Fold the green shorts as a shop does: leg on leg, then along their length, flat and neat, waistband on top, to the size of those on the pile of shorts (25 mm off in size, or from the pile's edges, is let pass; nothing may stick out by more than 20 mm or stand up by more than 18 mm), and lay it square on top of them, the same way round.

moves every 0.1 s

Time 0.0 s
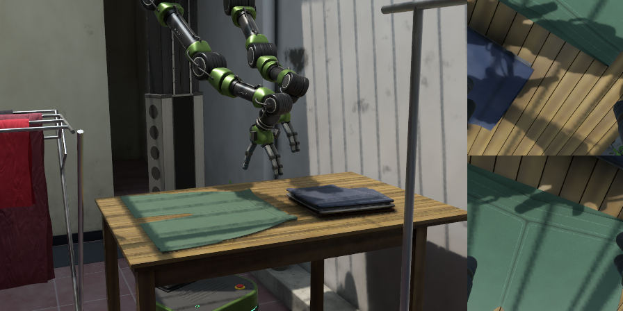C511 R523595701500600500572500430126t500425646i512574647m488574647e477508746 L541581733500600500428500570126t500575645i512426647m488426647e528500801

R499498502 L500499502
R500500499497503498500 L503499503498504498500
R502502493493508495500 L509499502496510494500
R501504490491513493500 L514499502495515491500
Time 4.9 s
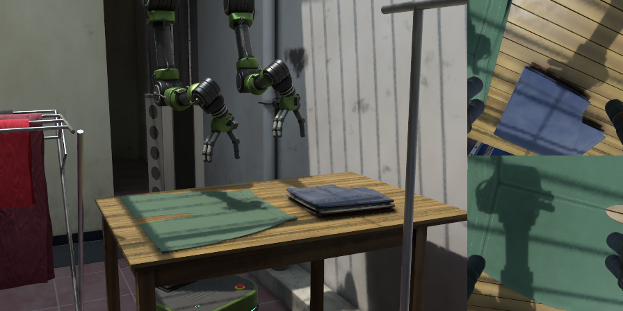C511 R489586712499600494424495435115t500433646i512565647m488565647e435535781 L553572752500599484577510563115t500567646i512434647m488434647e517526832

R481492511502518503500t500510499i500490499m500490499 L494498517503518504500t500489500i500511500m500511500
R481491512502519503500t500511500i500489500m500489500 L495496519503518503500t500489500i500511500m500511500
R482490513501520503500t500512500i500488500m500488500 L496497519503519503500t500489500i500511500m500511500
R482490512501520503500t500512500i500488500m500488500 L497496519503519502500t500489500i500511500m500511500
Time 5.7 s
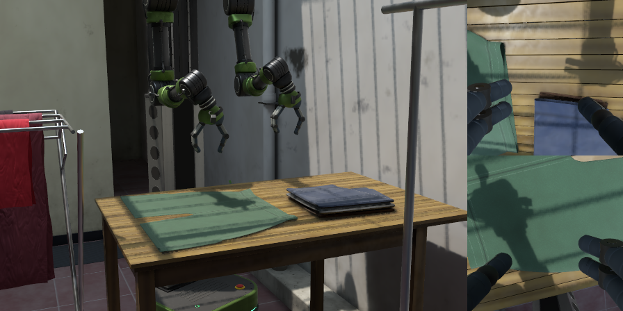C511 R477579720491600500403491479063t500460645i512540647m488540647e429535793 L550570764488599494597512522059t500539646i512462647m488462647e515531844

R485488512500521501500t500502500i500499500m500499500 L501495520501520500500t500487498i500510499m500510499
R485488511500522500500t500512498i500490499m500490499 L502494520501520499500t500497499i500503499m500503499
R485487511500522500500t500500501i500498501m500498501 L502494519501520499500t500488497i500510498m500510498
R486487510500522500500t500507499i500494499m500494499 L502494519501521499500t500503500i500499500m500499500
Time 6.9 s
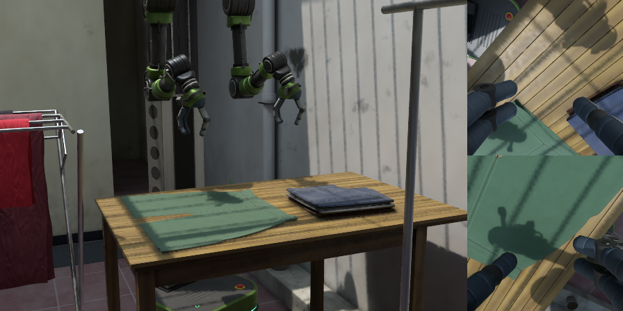C511 R463565729497600503417496556053t500465645i512534646m488534646e421533814 L554563782495600502587505451052t500535645i512466647m488466647e509535864

R487482504496522497500 L502489512498520495500
R491487503497515497500 L501492509498515496500
R495493502498508499500
hold
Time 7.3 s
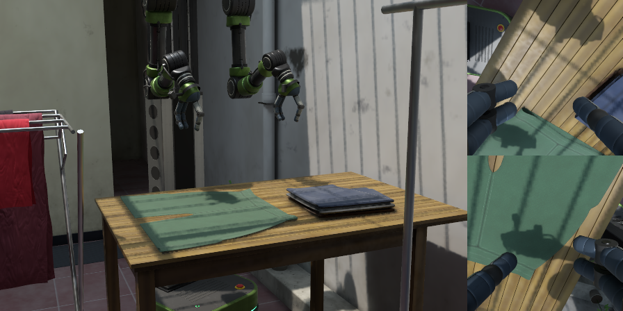C511 R460561730500600500428500570053t500464645i512534646m488534646e420531819 L554561785500600500578500437052t500535645i512466647m488466647e507535869

hold
hold
hold
hold
hold
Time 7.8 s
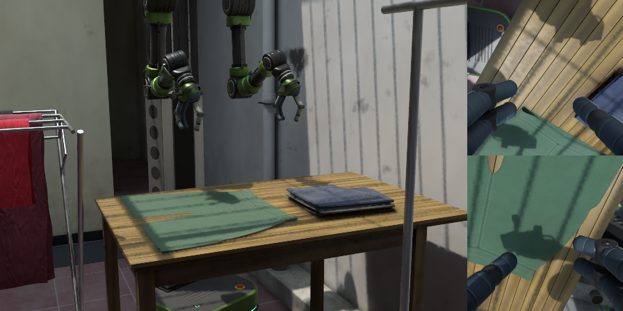C511 R460561729500600500428500570053t500464645i512534646m488534646e420531819 L554561784500600500578500437052t500535645i512466647m488466647e507535869

L499500501
hold
hold
B499500496
B498498485
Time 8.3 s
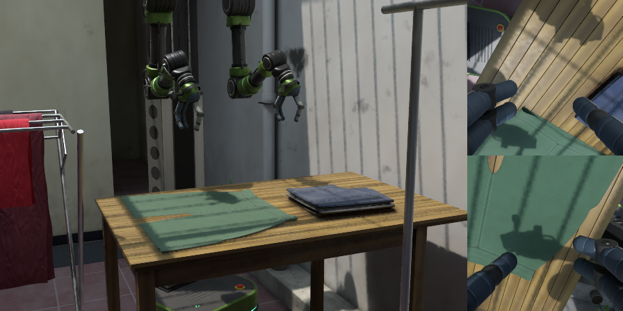C511 R460561729500600500428500570053t500464645i512534646m488534646e420531819 L554561784500600500578500437052t500535645i512466647m488466647e507535869

B495497469
B492495453
B489494440
B488493432
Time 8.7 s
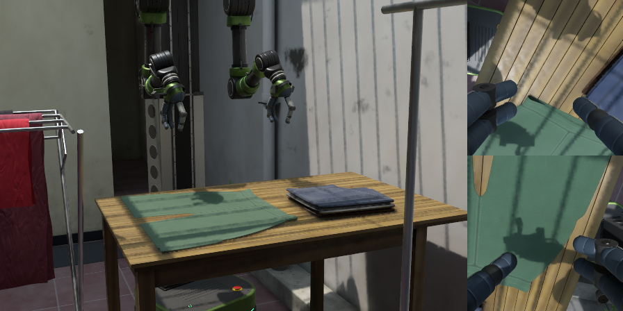C511 R443561730500600500437499578053t500464645i512534646m488534646e413531824 L543561773499600500569500428052t500535645i512466647m488466647e506535863

B487493428
B488492428
B489493432
B490494441
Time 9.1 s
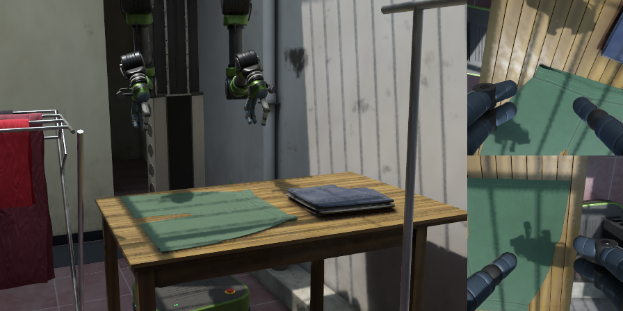C511 R413561736500600500455500589053t500464645i512534646m488534646e404531834 L520561758500600500553500415052t500535645i512466647m488466647e503535853

B492496453
B495497469
B498499485
hold
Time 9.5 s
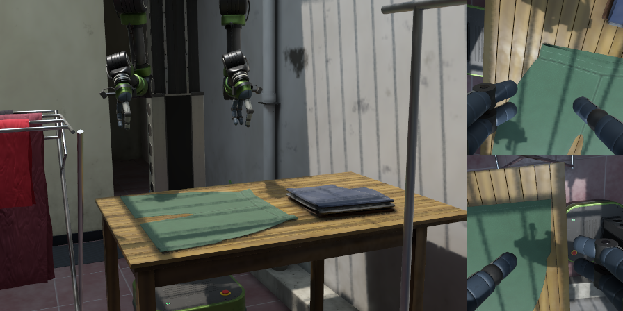C511 R400561742500600500464500593053t500464645i512534646m488534646e401531840 L508561753500600500545500410052t500535645i512466647m488466647e501535849

hold
hold
hold
hold
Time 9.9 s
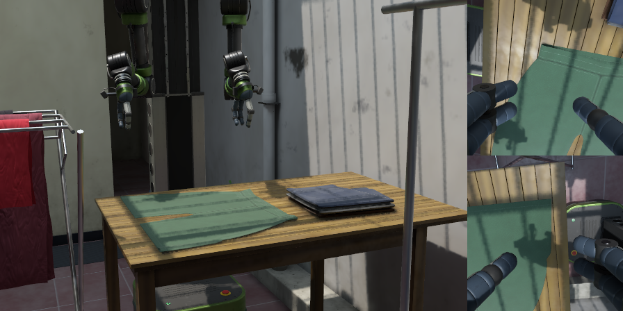C511 R401561741500600500464500593053t500464645i512534646m488534646e401531840 L509561753500600500545500411052t500535645i512466647m488466647e501535849

hold
R499501502 L499500501
R500505501e500505500 L500505501e500505500
R500511501e500512500 L500512501e500512500
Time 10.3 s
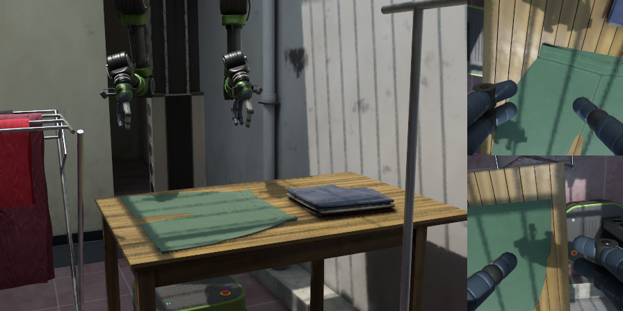C511 R400561742500600500464500593053t500464645i512534646m488534646e401531840 L508561753500600500545500411052t500535645i512466647m488466647e501536849

R500519501e500520500 L500520501e500520500
R500526501e500524501 L500526501e500525501
R500531501e500526502 L500530501e500526502
R500531501e500526502 L500531501e500527502
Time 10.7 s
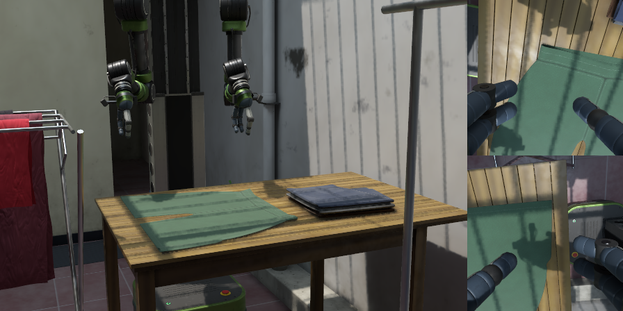C511 R400569742500600500464500593053t500464645i512534646m488534646e401538840 L509570753500600500545500410052t500535645i512466647m488466647e501543849

R500528501e500526501 L500529501e500527501
R500526501e500526500 L500527501e500526500
R500524501e500526500 L500524501e500526500
R500525501e500526500 L500524501e500526500
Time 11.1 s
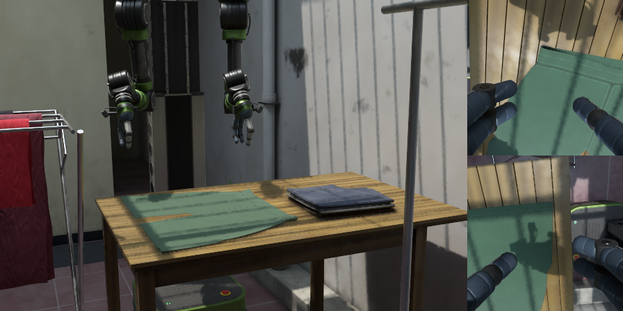C511 R401578742500600500464500593053t500464645i512534646m488534646e401547840 L509578753500600500545500411052t500535645i512466647m488466647e501552850

R500525501e500526500 L500524501e500526500
R500525501e500526500 L500525501e500526500
R500525501e500526500 L500525501e500526500
R500525501e500526500 L500525501e500526500
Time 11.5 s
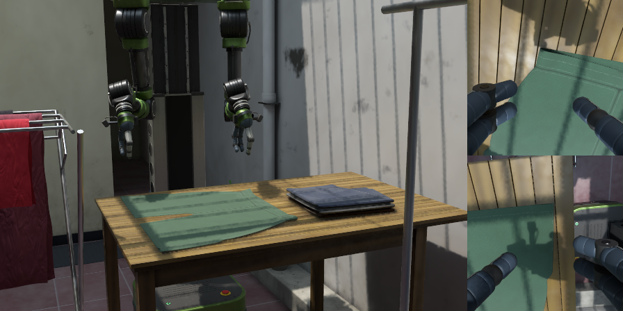C511 R401588742500600500464500593053t500464645i512534646m488534646e401556840 L509588753500600500545500411052t500535645i512466647m488466647e501561850

R500525501e500526500 L500525501e500526500
R500524501e500526500 L500524501e500526500
R500524501e500526500 L500524501e500526500
R499521501e500526499 L500521501e500526499
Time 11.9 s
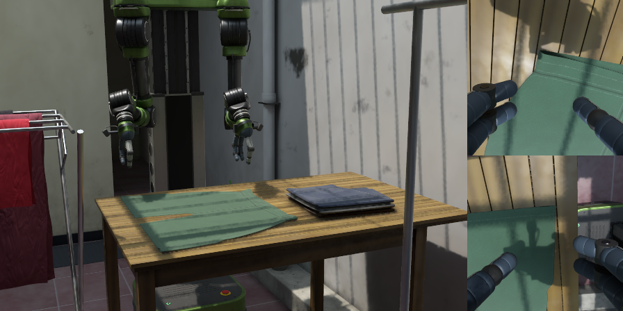C511 R401596742500600500464500593053t500464645i512534646m488534646e401565840 L509597753500600500545500411052t500535645i512466647m488466647e501570850

R499516501e500524498 L499516501e500523498
hold
R500503501
L500500501
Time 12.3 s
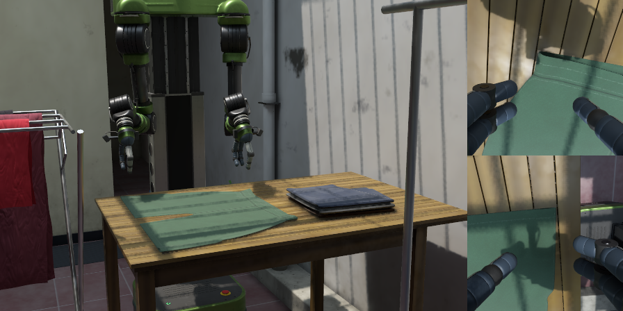C511 R400600741500600500464500593053t500464645i512534646m488534646e401571840 L509601753500600500545500411052t500535645i512466647m488466647e501575849

hold
hold
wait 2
R501500499 L501500499 B499500500
R503499497 L503500497 B496499500
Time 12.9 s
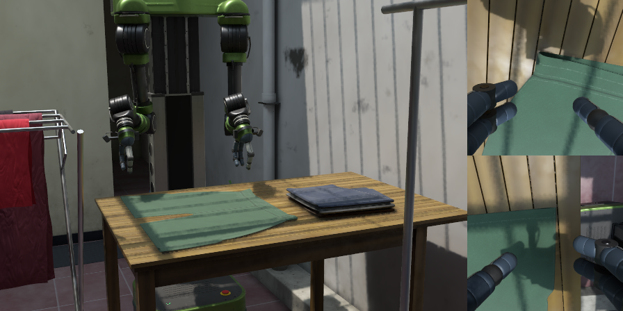C511 R401601741500600500464500593053t500464645i512534646m488534646e401571840 L509601752500600500545500411052t500535645i512466647m488466647e501575849

R504499494 L504499494 B492499500
R505499492 L505499492 B489498500
R506499490 L506499490 B488498500
R508499488 L508500488 B486497500
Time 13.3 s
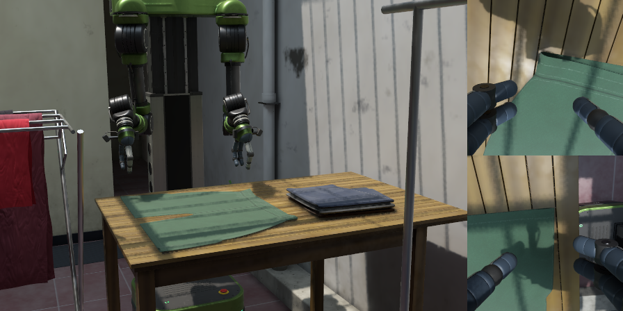C511 R400600742500600500464500593053t500464645i512534646m488534646e397572840 L508601753500600500545500410052t500535645i512466647m488466647e499575850

R509500486 L509500486 B485498500
R510500485 L510500486 B485497500
R510500486 L509499487 B486498500
R509500487 L509499487 B487498500
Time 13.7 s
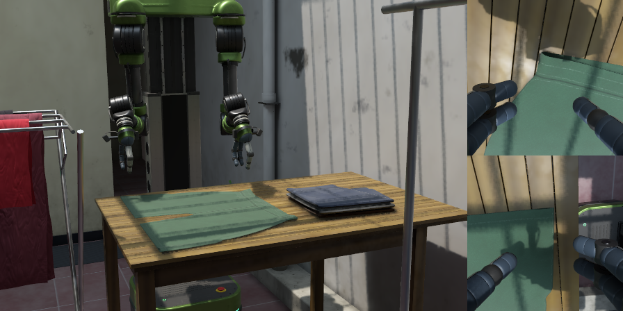C511 R400601742500600500463499593053t500464645i512534646m488534646e393573840 L508601754500600500545501410052t500535645i512466647m488466647e496575850

R507500489 L508500489 B489498500
R506499492 L507499492 B492498500
R504500495 L504500495 B495499500
R502500497
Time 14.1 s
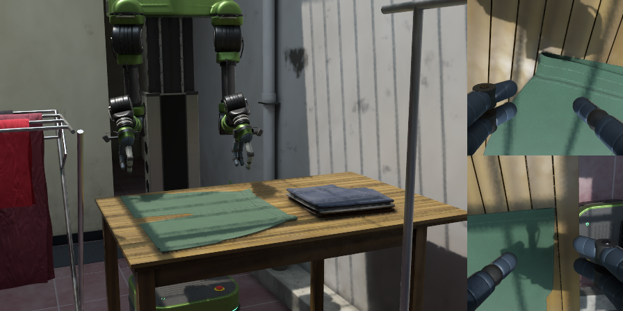C511 R400601742500600500464500593053t500464645i512534646m488534646e390574839 L508601753500600500545500411052t500535645i512466647m488466647e495574850

L501500499
hold
hold
hold
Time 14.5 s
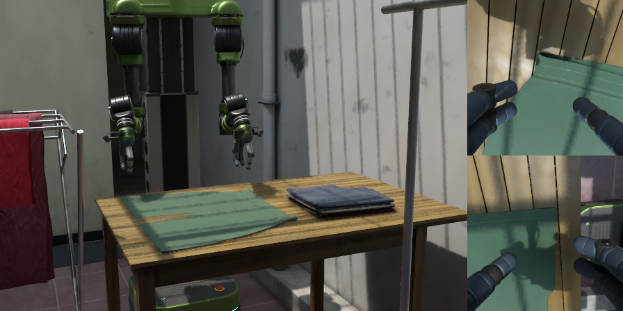C511 R401601741500600500464500593053t500464645i512534646m488534646e390574839 L509601753500600500545500411052t500535645i512466647m488466647e495574849

hold
R499510502500501500500 L500509502
R498520503 L500520503500501500500
R497527504499502500500 L500528504500502500500
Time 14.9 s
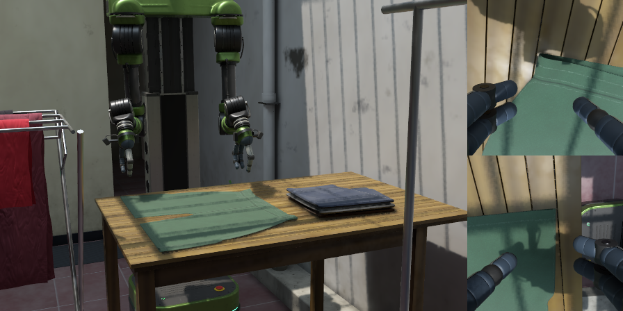C511 R400605742500600501464499593053t500464645i512534646m488534646e390574840 L509605753500600500544500410052t500535645i512466647m488466647e495574850

R496528504499502500500 L499528505
R496527504499502500500 L499526505499502500500
R497526503500502500500 L499525504
R497524503500502500500 L499524504
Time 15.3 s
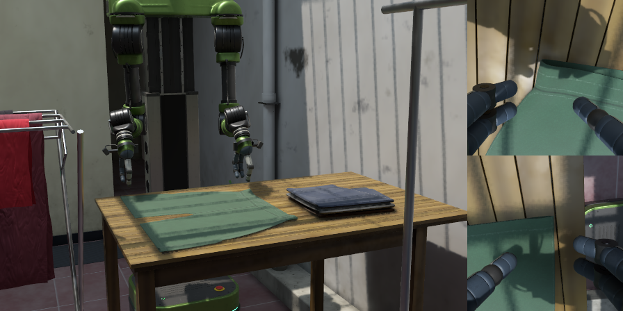C511 R399613743500600500466500594053t500464645i512534646m488534646e390573844 L508613754500600500542500409052t500535645i512466647m488466647e495575854

R498522503500502500500 L499523504500501500500
R498520503 L500520503
R498518503500502500500 L500518503500502500500
R498516503 L500516503
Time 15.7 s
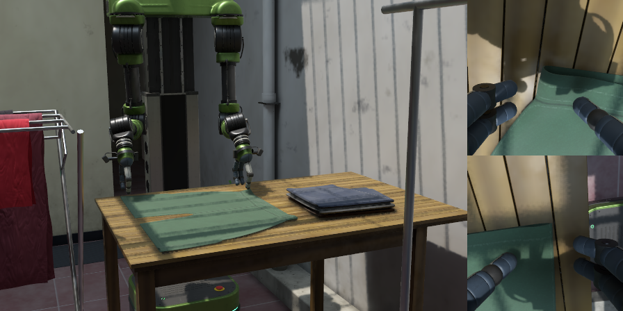C511 R398621743500600500469500595053t500464645i512534646m488534646e391573846 L508621755500600500541500409052t500535645i512466647m488466647e494575856

R498515503 L499515503
R498513502499501500500 L500513503
R499511502 L500511502
R499508501 L500508502
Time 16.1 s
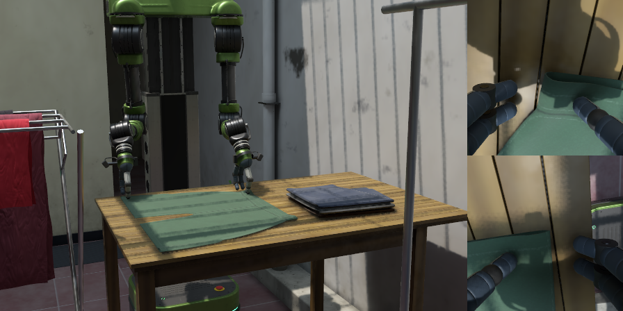C511 R398626744500600500470500595053t500464645i512534646m488534646e391572847 L508626756500600500540500409052t500535645i512466647m488466647e494575858

R499505501 L500505501
L500503501500501500500
R500501501 L500501501
hold
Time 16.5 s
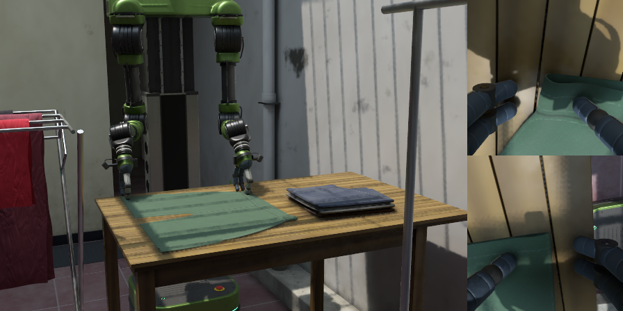C511 R398627744500600499470501595053t500464645i512534646m488534646e391572847 L508626756500600500540500408052t500535645i512466647m488466647e494575858

L499501501500500500500
hold
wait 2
R500500500t500505500i500495500m500495500 L500501500t500495500i500505500m500505500
R500501499 L501502499
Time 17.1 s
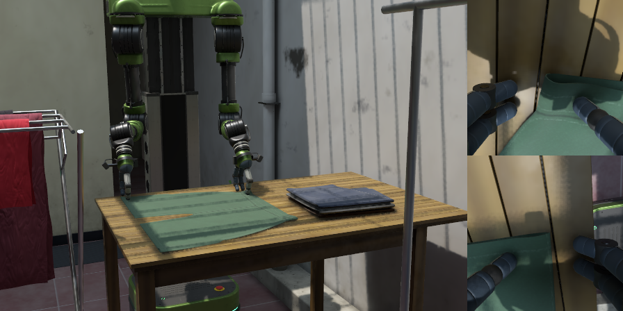C511 R398627744500600499470501595053t500464645i512534646m488534646e391572847 L508626756500600500540500408052t500535645i512466647m488466647e494575858

R501501498t500505500 L501502498i500505500m500505500
R501501498t500505500i500495500m500495500 L501502499t500495500i500505500m500505500
R501501498t500505500 L501502499t500495500i500505500m500505500
R501501498t500505500i500495500m500495500 L501502499i500505500m500505500
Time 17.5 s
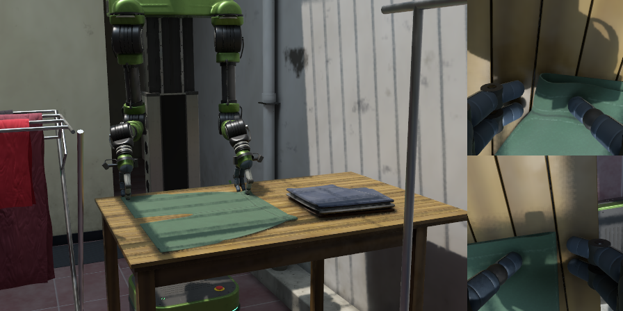C511 R398627743500600499470501595041t500470645i512528646m488528646e391572846 L509626755500600499540499408040t500530645i512473647m488473647e494575857

R501501498t500505500i500496500m500496500 L501502498t500496500i500505500m500505500
R501501498t500505500i500496500m500496500 L501502499t500496500i500505500m500505500
R501501498t500505500i500496500m500496500 L501502499t500496500i500505500m500505500
R501501498t500505500i500496500m500496500 L501502499t500496500i500505500m500505500
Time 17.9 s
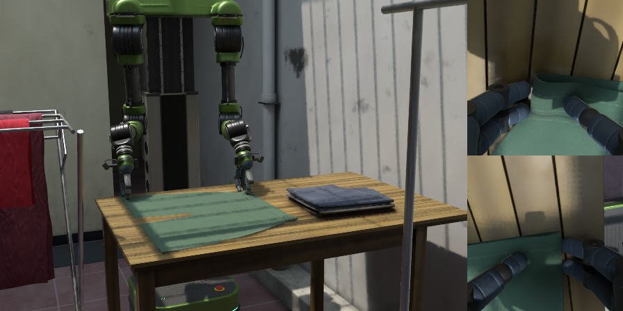C511 R398627742500600499470501595031t500475645i512523646m488523646e390573845 L509626754500600499540499408030t500526645i512479647m488479647e495575856

Rt500505500i500496500m500496500 L501502498t500496500i500505500m500505500
R500501499t500505500i500496500m500496500 Lt500496501i500505500m500505500
R500501498t500505500i500496500m500496500 L501501499t500496501i500505500m500505500
R500501498t500505500i500496500m500496500 L501502499t500496501i500505500m500506500
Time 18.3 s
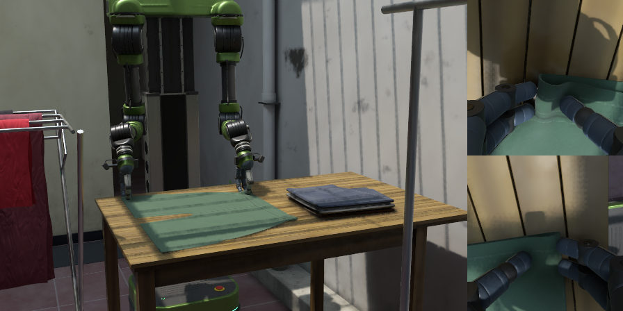C511 R399627741500600499470501595022t500479646i512518646m488519646e390573844 L510626753500600499540499408021t500522645i512484647m488484647e495575855

R501501498t500505500i500496500m500496500 L501502498t500495500i500505500m500506500
R500501498t500505500i500496500m500495500 L501502498t500494500i500505500m500506500
R500501499t500505500i500495500m500495500 Lt500495500i500505500m500506500
Rt500506500i500495500m500495500 Lt500495500i500506500m500507499
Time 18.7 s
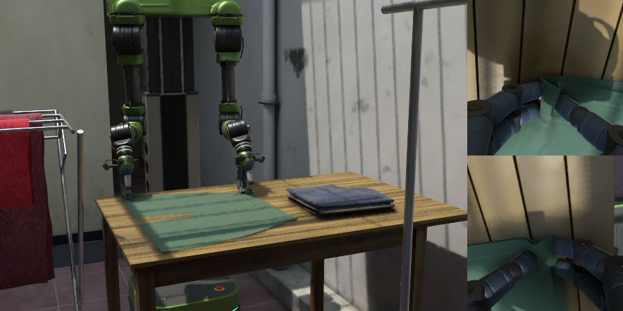C511 R399627740500600499470501595013t500484646i512514647m488514647e390573843 L510626751500600499540499408010t500517646i512490647m488489648e495575854

Rt500506500i500495500m500495500 Lt500495500i500506500m500507499
Rt500501499i500494500m500495500 Lt500499500i500506500m500508499
Ri500494500m500495500 Li500507499
Ri500494500m500495500 Lt500496499i500503499m500504499
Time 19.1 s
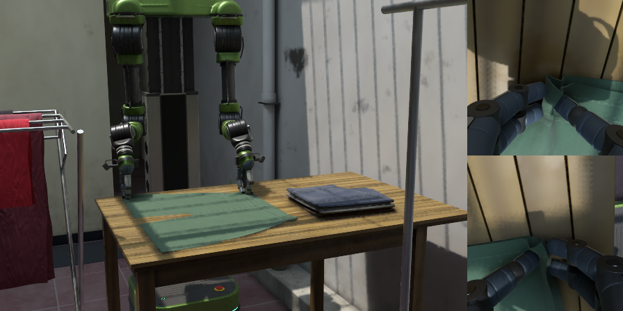C511 R399627740500600499470501595007t500485646i512509647m488509647e390573843 L510626751500600499540499408007t500517646i512494648m488493648e495575854

Ri500494500m500494500 Lt500486495i500510495m500510495
Ri500494500m500494500 Lt500476489i500517491m500518491
Rt500501500i500494499m500494499 Lt500471484i500522487m500522487
Rt500505498i500495498m500496498 Lm500520489
